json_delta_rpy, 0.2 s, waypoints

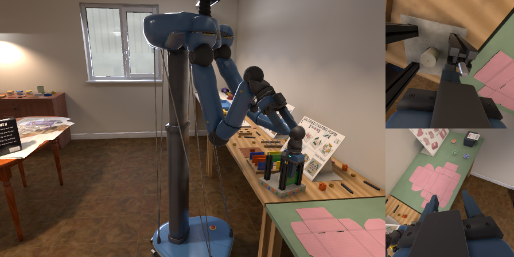R 463 -436 1257, 61 -35 -71, -50 -87 0, 60. L 529 -90 904, 0 0 -100, 71 -71 0, 3. Base. Camera 413 -1328 1523, -30 90 -31, 95 32 1

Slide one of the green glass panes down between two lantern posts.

{"right": {"position": {"x": -0.1, "y": 0.2, "z": 0.0}}, "left": {"position": {"x": -0.7, "y": -0.5, "z": -11.3}, "rotation": {"roll": -0.1, "pitch": -0.2, "yaw": 0.0}, "grip": 0.00}}
